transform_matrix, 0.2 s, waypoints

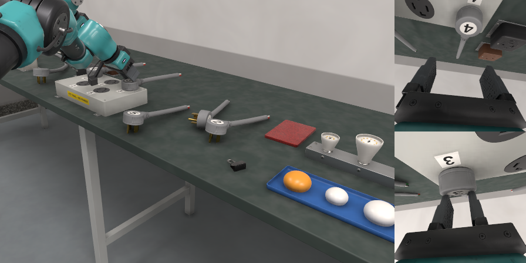R 903 61 102, 66 -18 -73, 26 97 0, 30. L 937 259 181, 58 -15 -80, 25 97 0, 80. Camera -27 -646 432, 82 39 -43, 45 -89 3
right matrix: -0.702 0.259 0.663 0.903 0.187 0.966 -0.180 0.061 -0.687 -0.003 -0.726 0.102; gripper: 0.030
left matrix: -0.775 0.252 0.579 0.937 0.202 0.968 -0.151 0.259 -0.599 -0.001 -0.801 0.181; gripper: 0.080

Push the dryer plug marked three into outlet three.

right matrix: -0.716 0.260 0.648 0.904 0.185 0.965 -0.183 0.059 -0.673 -0.011 -0.739 0.074
left matrix: -0.776 0.252 0.579 0.937 0.202 0.968 -0.152 0.259 -0.598 -0.001 -0.801 0.181
